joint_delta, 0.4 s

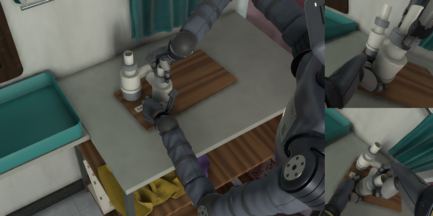R joints 111 43 -118 116 -115 88 -60, 524 -234 178, 0 1 -100, 69 -72 0, 45, tips 14 16 124, 24 76 125, 6 76 125, -9 40 60, -21 39 54. L joints 34 -2 -54 75 36 -35 56, 525 -229 40, -16 -80 -57, -98 20 0, 62, tips 16 -8 125, 24 -86 125, 6 -86 125, -10 -43 56, -22 -42 51. Torso joints 666. Base. Camera 245 790 1165, 18 -65 -74, -97 -25 -1

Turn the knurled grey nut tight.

R471373504303744659856485t505542486i498477494m499477492r500501497l500501498 L499500500498500502499486t503455489i497523497m500522495r500500500l500500500 T501 B500500500
